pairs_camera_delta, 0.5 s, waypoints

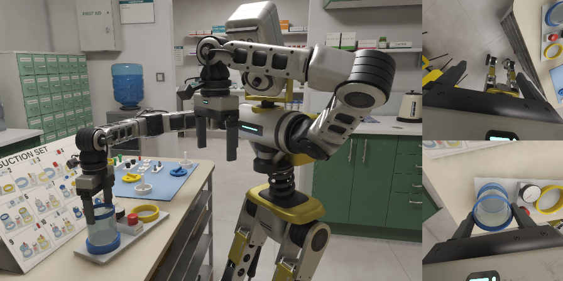R -309 199 842, 2 97 26, 21 -25 94, 78. L 10 18 677, 1 97 25, -53 -21 82, 110. Base. Camera 520, -1 -97 -25

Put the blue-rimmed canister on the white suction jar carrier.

R: position x=+0 y=+6 z=+2 rotation rx=+0.0 ry=+0.0 rz=+0.0 grip=-10 | L: position x=-1 y=+0 z=+0 rotation rx=+0.0 ry=+0.0 rz=-0.1 | base forward=+0 left=+0 turn_left=+0.0
